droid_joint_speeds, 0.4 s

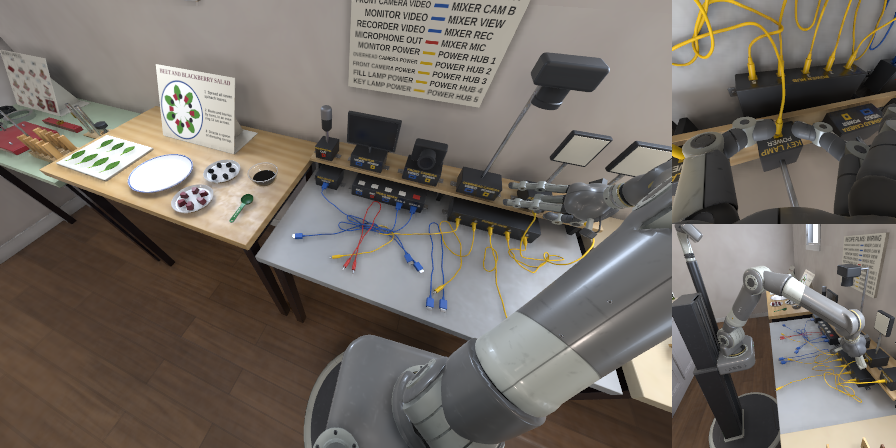R joints 36 33 -3 84 16 69 -157, 651 -309 143, 41 27 -87, 7 94 32, 19, tips 0 -22 158, 30 124 157, 0 20 160, -30 124 157. Torso joints 658. Base. Head 16 52. Camera 13 177 700, 59 17 -79, 28 -96 0

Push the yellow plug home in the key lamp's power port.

[0.01, 0.09, 0.05, 0.01, 0.11, -0.14, -0.03, 0.88, 0.000, 0.000, 0.000, 0.000, 0.000, 0.000, 0.000, 0.000, 0.000, 0.000, 0.000, 0.000, 0.000, 0.000, 0.000, 0.000, 0.00, 0.00]
